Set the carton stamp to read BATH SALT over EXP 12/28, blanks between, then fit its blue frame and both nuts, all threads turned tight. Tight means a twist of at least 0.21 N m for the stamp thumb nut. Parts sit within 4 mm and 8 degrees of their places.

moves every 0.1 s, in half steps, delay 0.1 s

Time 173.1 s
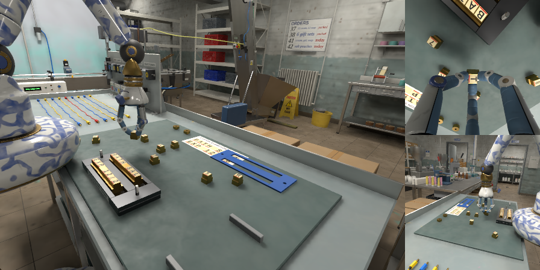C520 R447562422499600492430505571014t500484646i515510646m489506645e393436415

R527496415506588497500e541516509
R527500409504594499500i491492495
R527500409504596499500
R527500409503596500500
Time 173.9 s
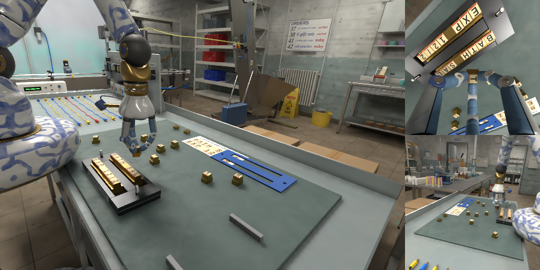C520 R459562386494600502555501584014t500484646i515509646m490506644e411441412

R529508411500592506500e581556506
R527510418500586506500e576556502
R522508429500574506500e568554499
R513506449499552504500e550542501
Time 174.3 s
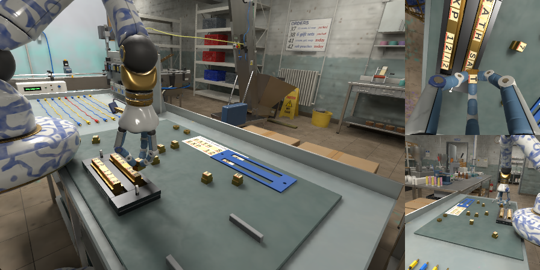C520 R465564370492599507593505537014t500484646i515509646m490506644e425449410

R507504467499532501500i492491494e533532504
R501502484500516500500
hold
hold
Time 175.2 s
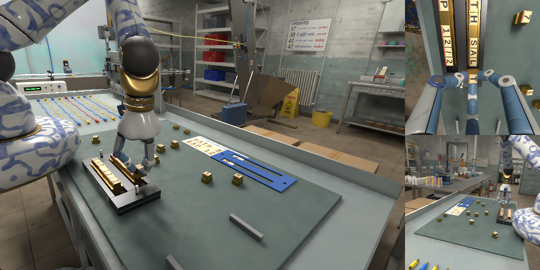C520 R466564366492599508597506522014t500484646i515509646m490506644e429452409

R496522499
R496522499
R497518500
R499514499
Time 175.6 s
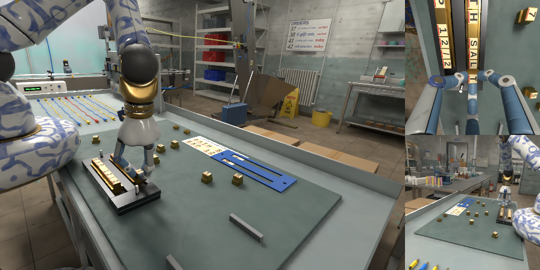C520 R466569366493599509598505521014t500484646i515508646m490506644e431454408

R499512496
R499514496
R499514499
R499512499
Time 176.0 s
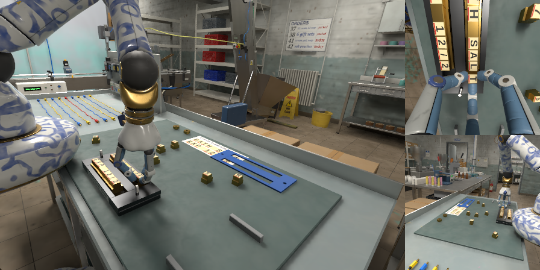C520 R466571366493599508598505522014t500484646i515508646m490506644e433455408

R497508497
R497504497t500506497i493494496m503498498
Rt500502499i498498499m501499499
Rt500499500i501500500m499500500
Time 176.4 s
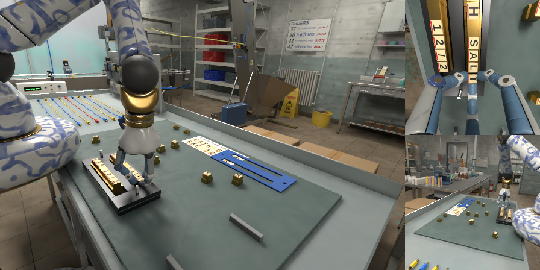C520 R466573366493599509598505522015t500483646i515509646m490506644e433455408

R499500499t500499500i501501500m499501500
Rt500498500i502501500m498501500
Rt500498500i502501500m498502500
Rt500497500i503501500m497502500
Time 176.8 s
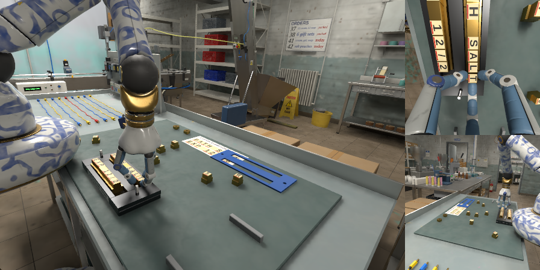C520 R466572366493599509598505522020t500481646i517510646m488507644e433455408

R497498497i502501500m495503501
R497484497t500498500m495503501
R496470501501498499500m495503501e486498517
R487466510501488499500t500499500m497502501
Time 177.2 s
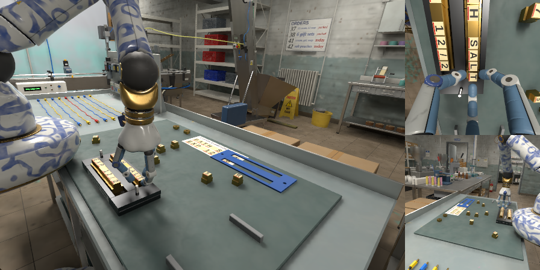C520 R466570366493599509597505522026t500478646i519511646m483510645e432454408

R476470524500472497500m498501501
R457482547500448494500i501501501
R437494570498426493500e428462528
R422500589498408493500e414458525
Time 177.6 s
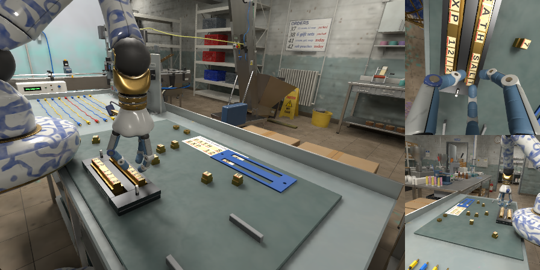C520 R458565375494600506584501554029t500478646i520512647m481511646e418444410

R418502596498398493500e410460518
R429500604498392493500e414472517
R445500611497392494500e428486522
R448500619496394496500e435496529
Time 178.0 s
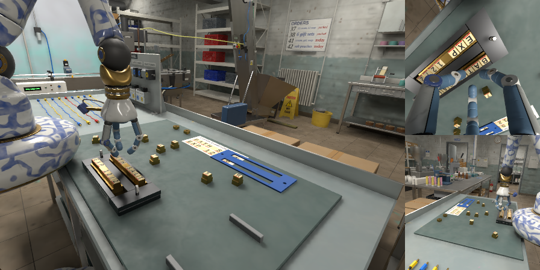C520 R444565397497600501524500597029t500478646i520512647m481511646e398435410

R439500625496394496500e440502533
R422502623496392499500e438506535
R408506617494392500500e441510535
R397510606493394502500e444514535
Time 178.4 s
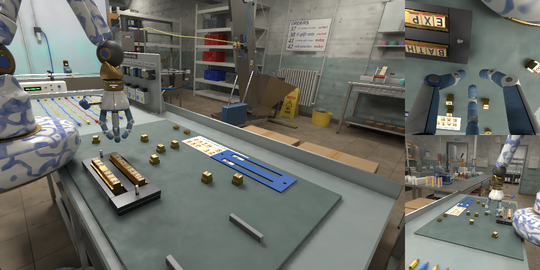C520 R431565419500600496458504591029t500478646i520512647m481511646e387433412

R390514593494396503500e448516536
R393518572494404503500
R406518551493416504500
R432514529496440504500
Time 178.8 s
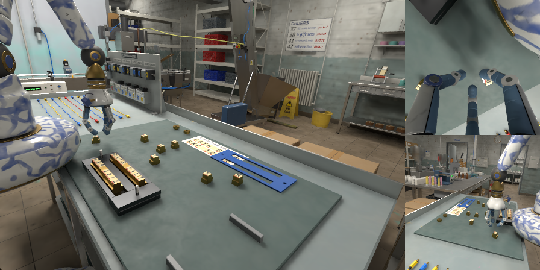C520 R408569438504600491406507533029t500478646i520512647m481511646e371434416

R459508516497464503500
R480504506499484501500
hold
hold
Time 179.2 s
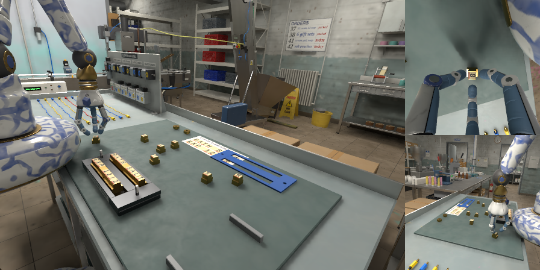C520 R402570440504599490401506516029t500478646i520512647m481511646e369435416

hold
hold
hold
R499498499
hold
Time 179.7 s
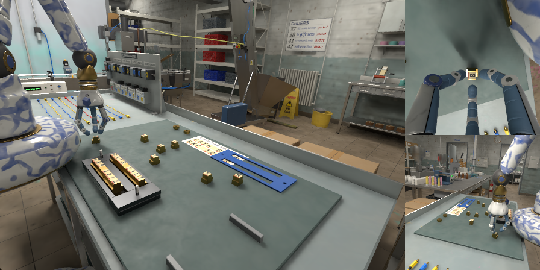C520 R402570440504599490402505517029t500478646i520512647m481511646e370435416

hold
hold
R496508501500502500500
R496518504
R496524504500502500500
